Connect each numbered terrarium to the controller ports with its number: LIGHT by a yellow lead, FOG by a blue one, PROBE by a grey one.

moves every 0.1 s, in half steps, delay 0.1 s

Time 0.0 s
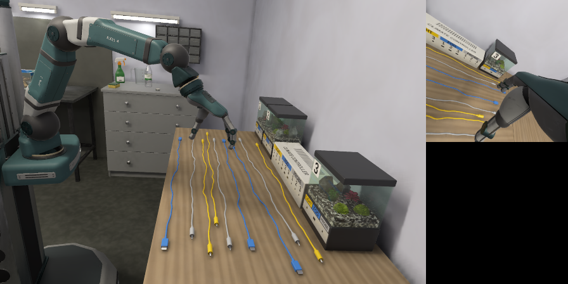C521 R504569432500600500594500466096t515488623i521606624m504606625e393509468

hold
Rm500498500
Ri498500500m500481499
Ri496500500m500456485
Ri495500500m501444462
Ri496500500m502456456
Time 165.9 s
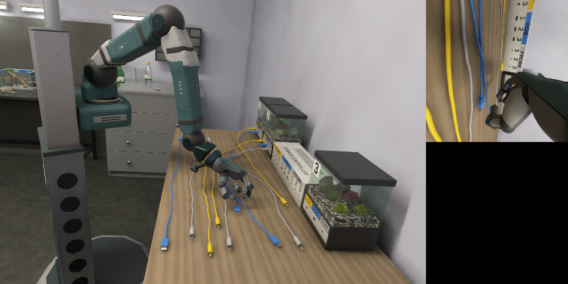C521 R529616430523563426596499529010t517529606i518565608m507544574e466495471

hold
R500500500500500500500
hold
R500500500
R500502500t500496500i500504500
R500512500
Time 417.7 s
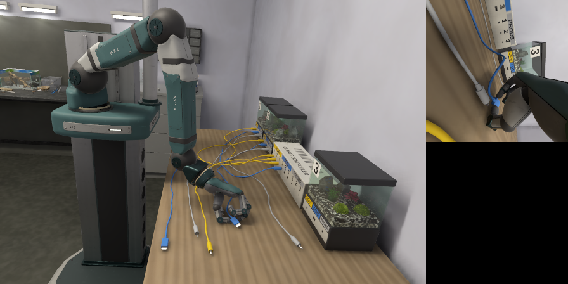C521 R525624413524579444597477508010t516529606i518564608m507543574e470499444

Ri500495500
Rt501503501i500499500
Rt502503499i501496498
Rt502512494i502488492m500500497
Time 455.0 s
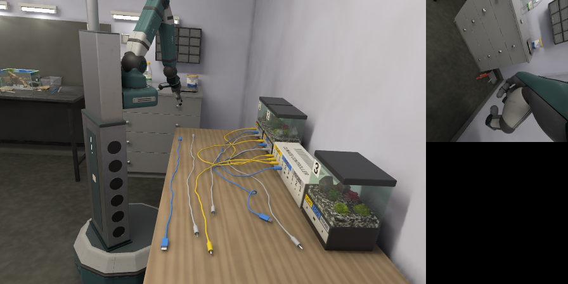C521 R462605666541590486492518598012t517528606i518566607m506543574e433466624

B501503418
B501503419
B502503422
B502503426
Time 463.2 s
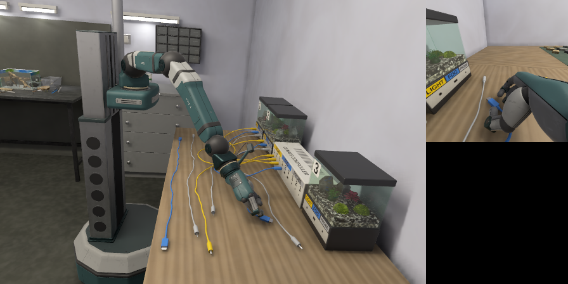C521 R546619422568574495493500400014t517526606i517568607m506543573e466529510

R506518486t500498501i500502501m500500501
R502516493m500500501
R499512499
R499510499
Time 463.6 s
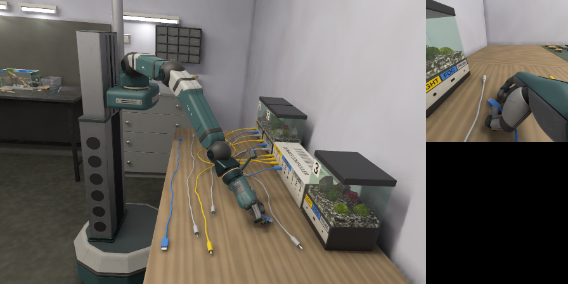C521 R547623420568574495493500400015t517526606i518568607m506544574e466537509

R499506499
hold
hold
R500500503t500505500i500496500
R500502503
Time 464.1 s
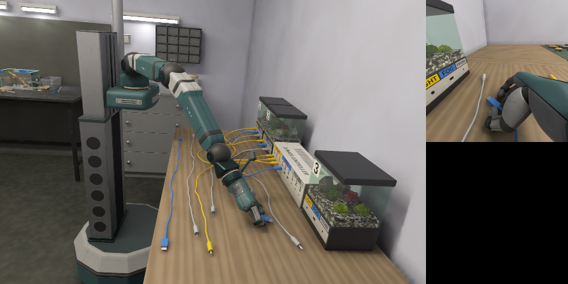C521 R547624420568574495493500400016t517525606i517569607m506544574e466539509

Ri500496500
Ri500496500
Ri500496500
Rt500501500i500496500
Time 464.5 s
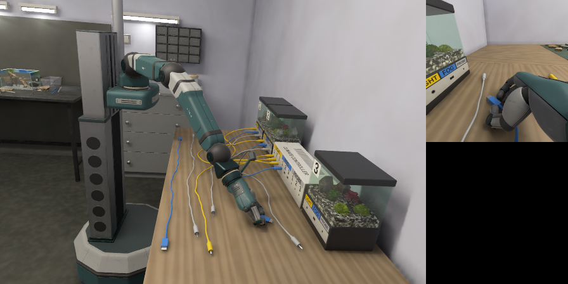C521 R547624420568573495493500400009t517530606i518565607m506544574e466539509

Rt500502500i500498500
Rt500499500
Rt500500499i500499499m500500498
Rt501501499i501497499m500500497
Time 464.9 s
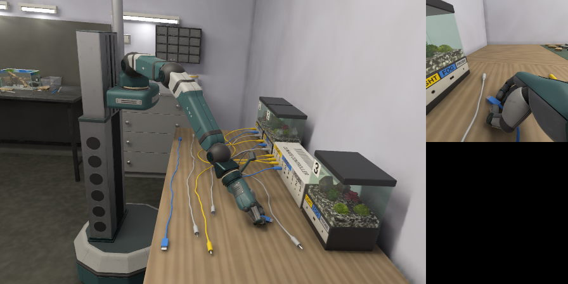C521 R547624420568573495493500400007t517531606i518562608m506544574e466539509

Rm500500497
Ri500498500m500500497
Rt500502500m500500497
Ri500498500
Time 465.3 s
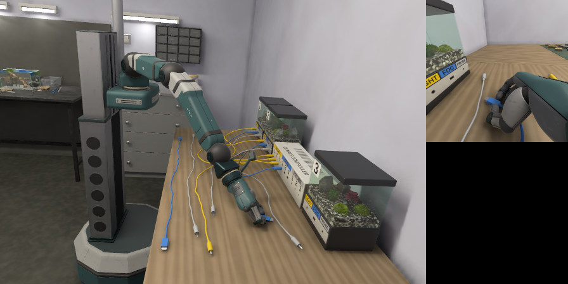C521 R547624420568573495493500400006t518531606i518560607m506544571e466539509

hold
R500504500
R500510500501500499500t500502499i501497499
R500512500
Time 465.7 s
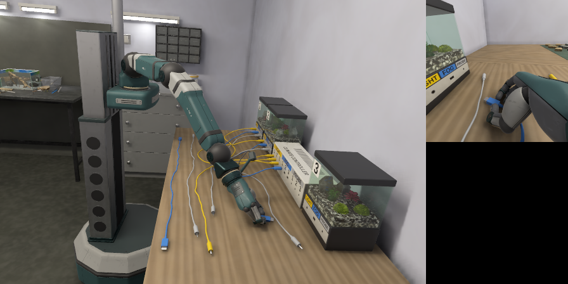C521 R547624420568573495493500400005t518532606i518560608m506544568e466539509

R500510500i500498499
R500508500500500500500
hold
Ri500497499m500500499
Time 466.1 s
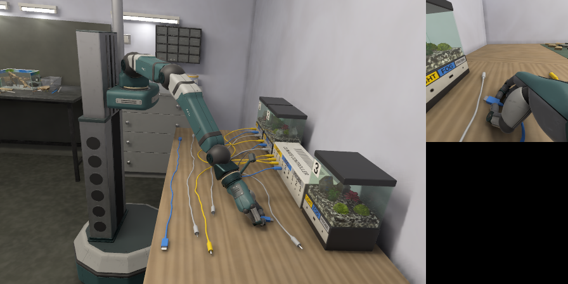C521 R547625420568573495493500400004t518533606i518560607m506544568e466540509

hold
Rt499504498i501495498
Rt500512495i502488494
Rt501520489i504481488m500500499
Rt502524486i505478485m500500497
Rt502524485
R501506501i505477484m500500497
Rm500501498
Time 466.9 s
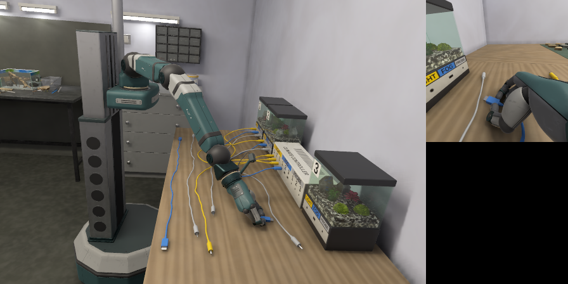C521 R547625420568573495493500400004t519533606i518559608m506544565e466540509

R501504501
R501496501
R503486503
R508470517500498500500t502523486i505478484m500500499
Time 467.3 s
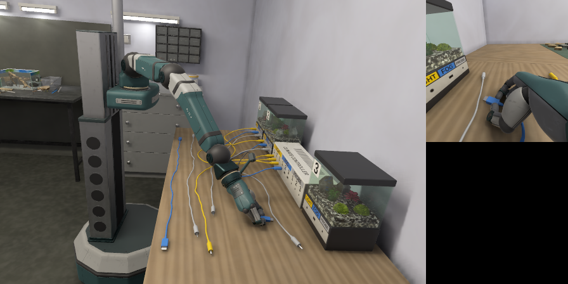C521 R547625420568573495493500400004t518533606i518560609m506545563e466539509

R513458537500496500500t501519489i504481487m500501498
R521452562501494499500t500515492i503485490
R530452583503490500500t500511494i503488492
R534452596504488502500t500514493i503486491
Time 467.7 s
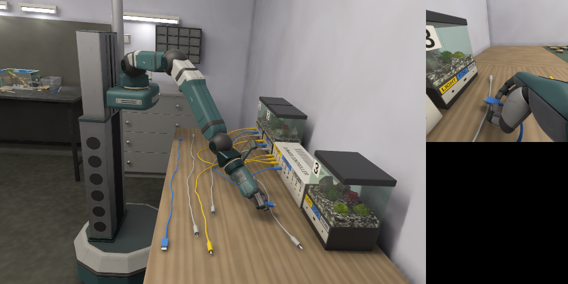C521 R550616430569573498496501400005t518533606i518560609m506546562e468527512

R535456601504488502500t501516491i503483489m500500501
R537472602503488500500t502518490i502482487
R536490605503486500500t503520488i503479485m500499501
R534512608504486502500t504523486i506477483
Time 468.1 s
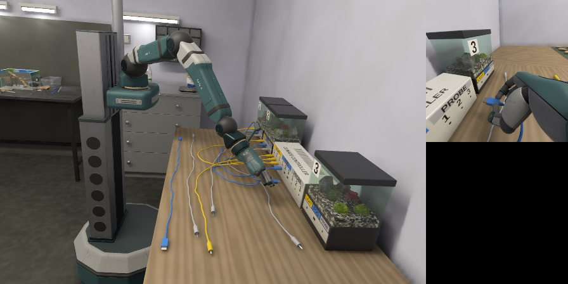C521 R557608451568573506505503400005t516533606i518560609m506546562e471511520

R531528608504486502500t504524485i506477482
R529536603503486500500
R527536595503488500500
R520528572503490500500t504520488i505479485
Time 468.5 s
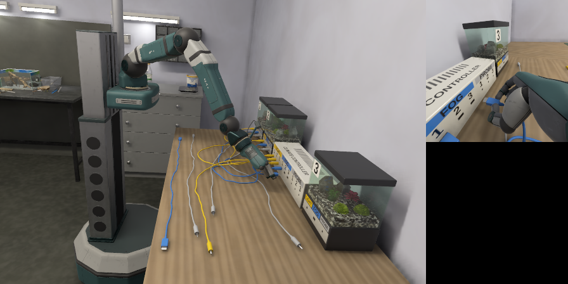C521 R563614473567573514515505401004t516533606i518560609m506545563e476508527

R515516546503494500500t503516491i504482488m500501498
R509508524t502512494i503486491
Rt502511495i503488492m500501499
Rt501511495m500500501
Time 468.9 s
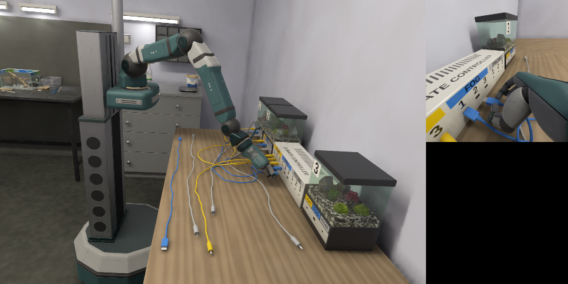C521 R565617482566573518519506402005t517533606i518560609m506546561e479509531

hold
hold
hold
hold
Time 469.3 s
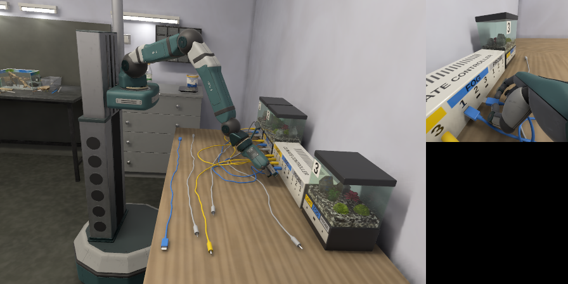C521 R565617482566573518519507402004t517534606i521559608m506546562e479509531

hold
R503500500506504497500
R507502499513510496500
R509504498516512494500
R509502498514512495500
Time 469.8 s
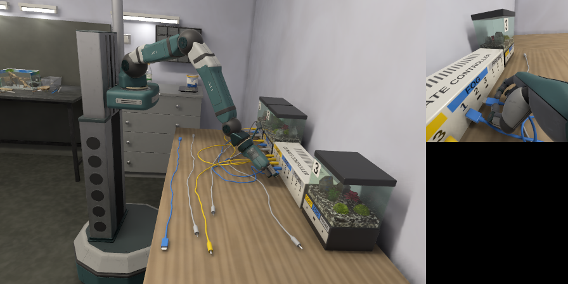C521 R566618482568570519514512402004t517534606i521559608m506546562e479509531

R507502499509508498500t503511495
hold
R500500500500500500500
hold
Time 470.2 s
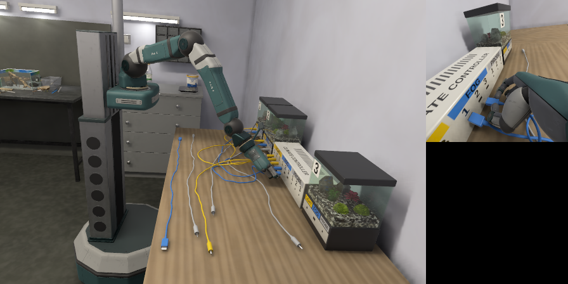C521 R568618482571568520510517402004t518533606i521559608m506546562e480511531

hold
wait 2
Ri500487491
R503500500499500499500t502512494i500486491
R506498500497498497500t502513494
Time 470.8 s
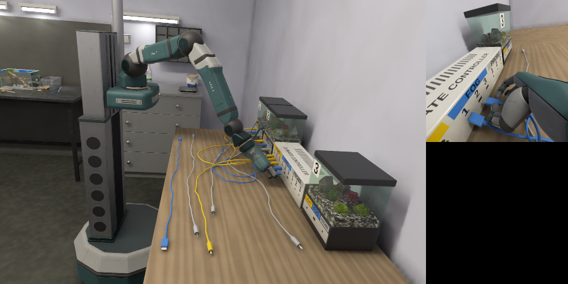C521 R567618482571568520511517402004t518533606i521559608m506546562e480510531

R506498500494498497500t503513494
R506498500
R508500500
R513500502500500500500
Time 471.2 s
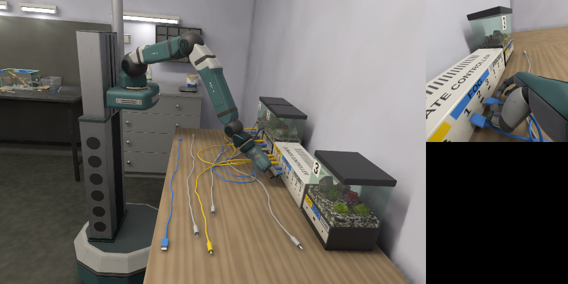C521 R569617482572567519512515402004t519533606i521559608m506546562e480511531

R511500500
R510498499500498500500t502514493i500485490
Rt503517491i501483488
R508500500t504519489i502481486
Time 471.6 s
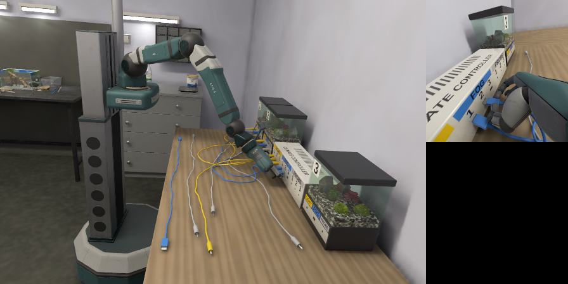C521 R570617482571567519513515402004t518533606i521559608m506546562e481512531

R506500500500500500500t504522488i502479485
Rt505524485i505478483
hold
hold
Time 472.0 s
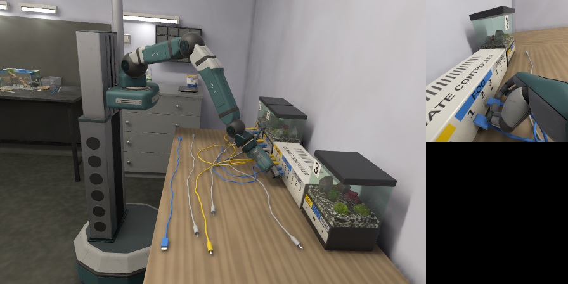C521 R570617482571567519513514402005t519533607i518559608m506546562e481512531

R506502500499502493500
R506502500496504487500
R506502500496504484500
R506500503495502483500
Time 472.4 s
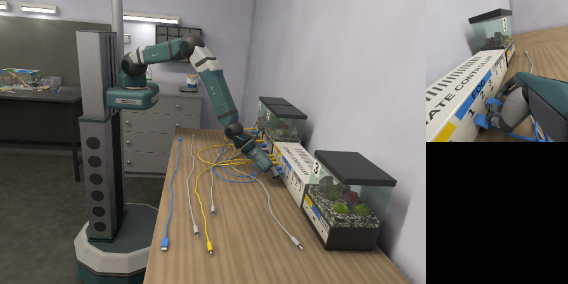C521 R571617482576563517512512402005t519533607i518559608m506546562e481513531

R504500502491502481500
R504500502487500480500
R504500502487500480500t501525483i505477484
R506502500488500481500
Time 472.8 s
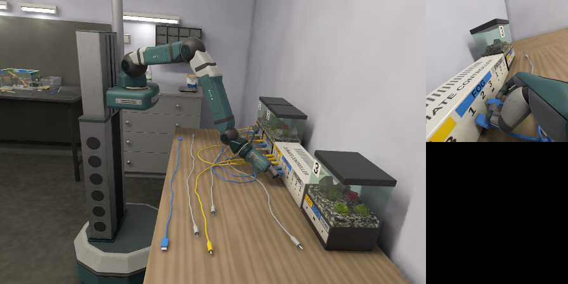C521 R571617483584553512512504401005t521533607i518559608m506546562e482516531

R507502502499502490500
R508502503513504499500
R508500503518504505500
R511500503520504507500
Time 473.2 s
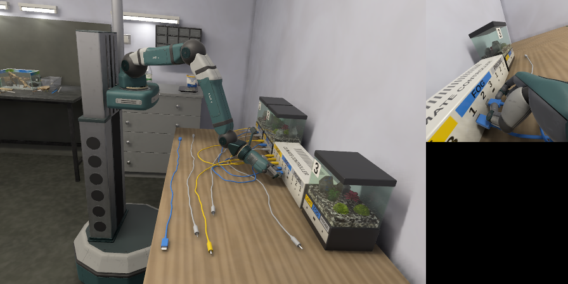C521 R571617483587549512510506401004t519533607i518560608m507546562e482518531

R511500500510502505500
R511498500497498500500
R513498499485494495500
R514500498479494492500
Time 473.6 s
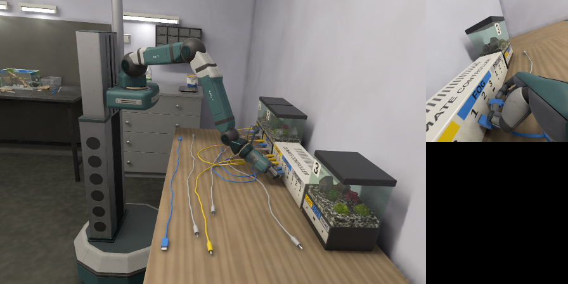C521 R572617483586550513510510401004t518534606i518560609m507546562e482517531

R516500499490496495500
R513500502503500500500
R507500502507502502500
R500500500
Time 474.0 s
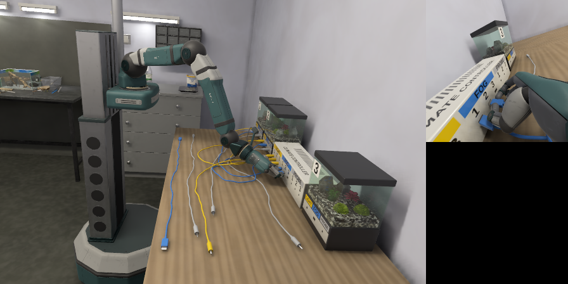C521 R573617483587549512511505401004t518534606i518560609m507546562e483519531

R499502501
Rt503525484i505475482m500499501
hold
hold
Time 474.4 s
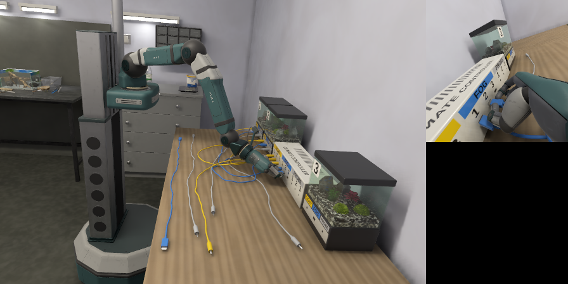C521 R573617483587549512511506401004t518534607i518560609m507545562e483518531

hold
hold
hold
hold
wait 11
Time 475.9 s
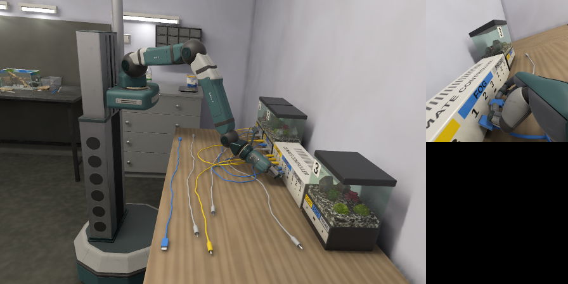C521 R573617483586549512511506401004t518534607i518560609m507545562e483518531

hold
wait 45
R501500501t503525483i505475481
Rt503522486i505478484m500500501
Rt501511494i502489492m500499505
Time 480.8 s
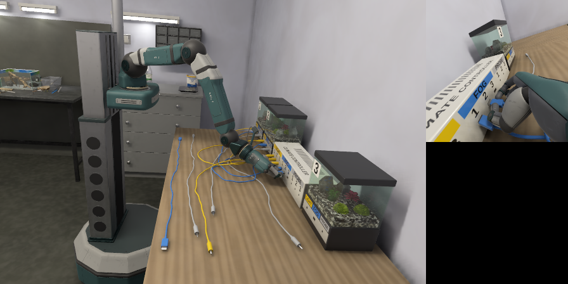C521 R573617483586549512511506401004t518534607i518560609m507545563e483518531

R500500500t500499499i500501497m500500508
R492504500t500496500i500504498m500501508
R483504499500502500500t500495500m499499510
R480506499i499504500
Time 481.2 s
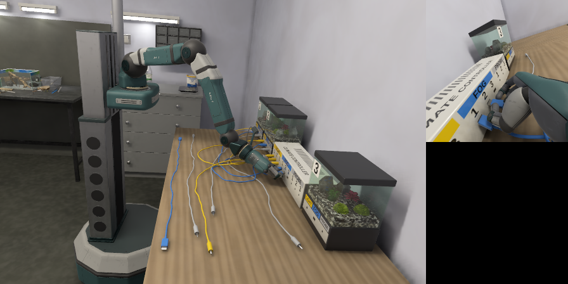C521 R572617483586549512511506401005t518533606i518561607m507545569e482518531

R480506499499502499500t499497500i499501500m500499503
hold
R496502498
Rt499499501
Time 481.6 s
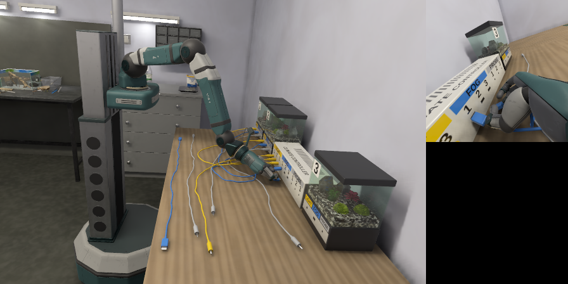C521 R568618483587549511510506401010t518529606i518564607m506543575e482517530

hold
Rt499500501
Rt499504500i500496501
Rt500505500
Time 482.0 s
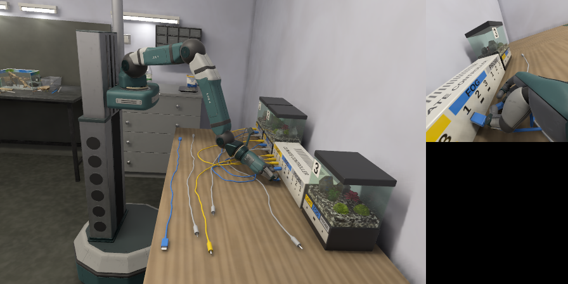C521 R568618482587548511509505401011t518528607i518564607m506544575e482518530

Rt500505499i501495500
Ri501494499
Ri501494500
Rt499502500
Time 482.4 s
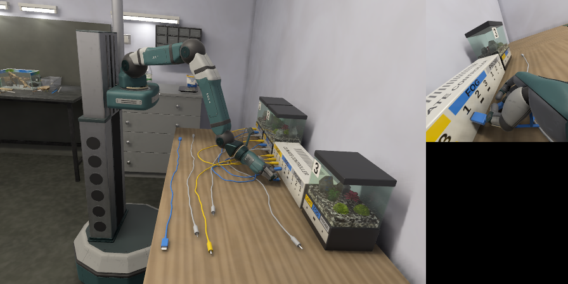C521 R568618483587548511509505401004t518533607i518559608m506544575e482518530

Rt499497500i500495500
Ri500495499
Ri501495499
Ri501495499
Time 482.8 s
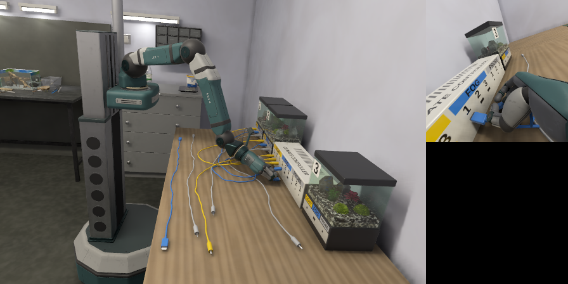C521 R568618482587548511509505401001t518532606i519553608m506544575e482518530

Ri501496499
Rt500503499i500498499m500500499
Rt500504500i500499500m499500500
Rt500505500i500499500
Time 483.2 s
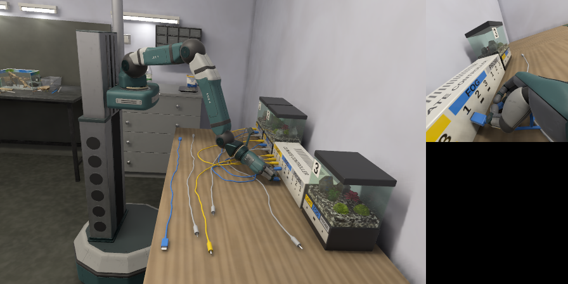C521 R568618482587548511509505401000t518531606i520548607m506544574e482518530

Rt500505500
Rt500505500
Rt500506500m501500500
Rt500506500
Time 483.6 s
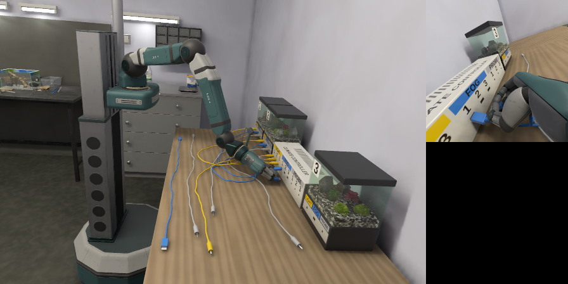C521 R568618482587548511510505401000t518536607i520548607m506544574e482518530

Rt500506499
Rt500506499
R503498500t500506499
R504496502t500506499
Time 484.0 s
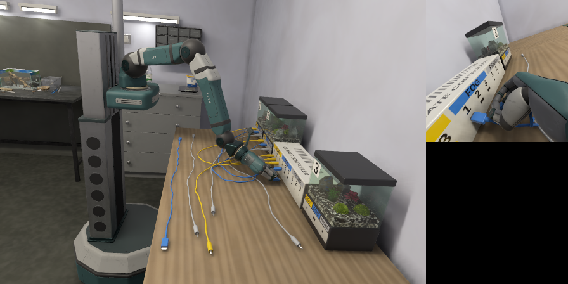C521 R568618482587548511510505401000t517539608i520550608m507544574e482518530

R506496500t500507498
R506498500t501505498i500498498
R506500500t501507495i501494495m500500498
R508500500500500500500t502511493i502490493m500500497
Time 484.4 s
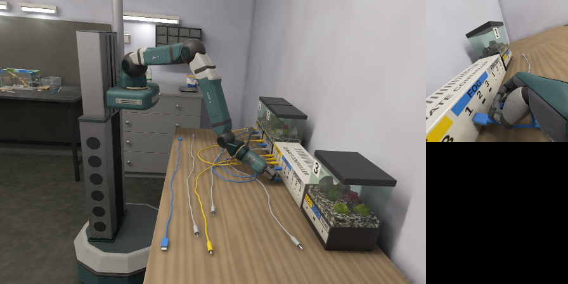C521 R569617483587548511510505401000t517541608i519551609m507544574e482518531

R508500500t503514491i503487491m500500497
R508500500m500500497
R507500502500500500500m500500497
R507500502m500500497
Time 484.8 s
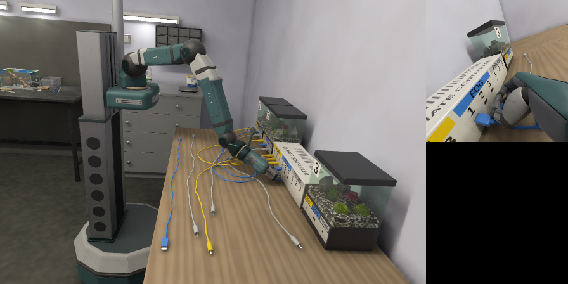C521 R571617483587548512510506401000t517542607i519551608m507544571e482518531

Rm500500497
R501500499m500500497
R494500497m500500497
Rm500500497
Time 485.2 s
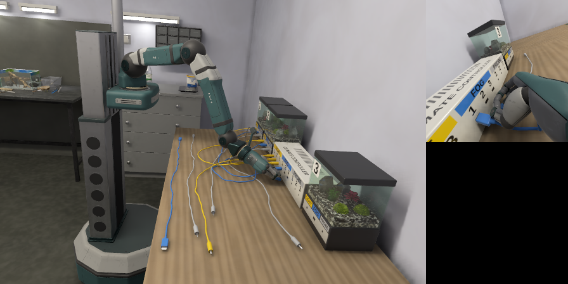C521 R571617483587548512511506401000t517542607i519551608m507544568e482518531

Rm500500497
hold
R497500497m500501498
hold
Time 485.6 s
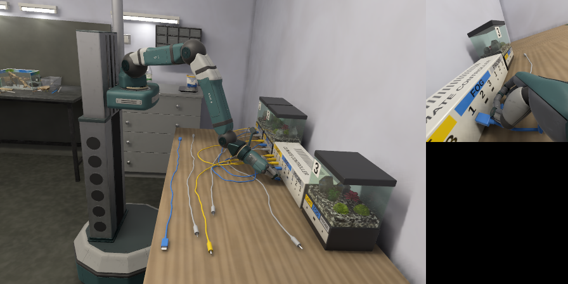C521 R571617483587548512510506401000t517542607i519551608m507544564e482518531

hold
hold
R499500499
hold
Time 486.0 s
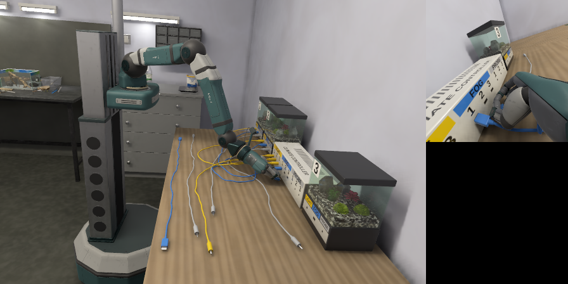C521 R570617483587548512510506401000t517542607i519551608m507545563e482518531

hold
hold
hold
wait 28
R494496500t503512492
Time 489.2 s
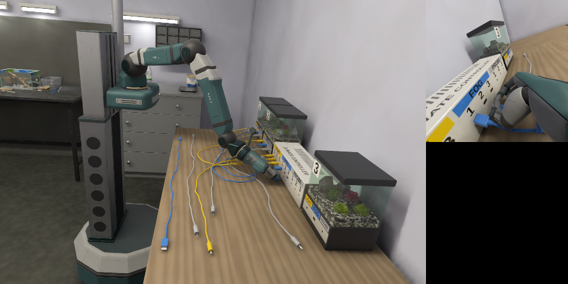C521 R570617482587548511510505401000t517542607i519551608m507545563e482518531

R489490500t502508494i502492494m500500501
R482484501498500504500t501497499i500505498m500500502
R473480503497498511500t500486500i498515499m499499506
R466482507495496518500t500485499i498517500m499499510
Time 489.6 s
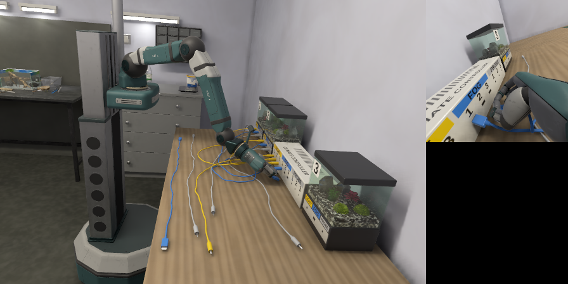C521 R567615482586550511510505401000t517541606i519553607m507545564e481515531

R460486510493492522500t500487500
R458490511490490525500
R457490512492488527500m500500502
R460492512493490525500
